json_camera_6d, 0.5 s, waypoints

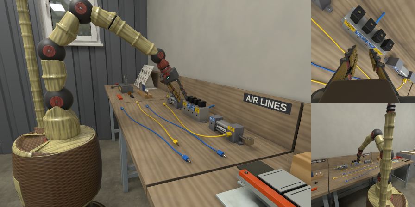R 154 -38 1060, 51 79 33, 78 -26 -57, 34. Base. Camera 365, 0 -97 -25
{"arm": {"position": [0.154, -0.038, 1.060], "rotation": [0.364, -0.550, 0.752, 0.779, -0.263, -0.569], "gripper": 0.034}, "base": [0.000, 0.000, 0.000]}

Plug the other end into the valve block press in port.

{"arm": {"position": [0.097, -0.070, 1.248], "rotation": [-0.122, -0.449, 0.885, 0.945, -0.326, -0.035], "gripper": 0.035}, "base": [0.000, 0.000, 0.000]}
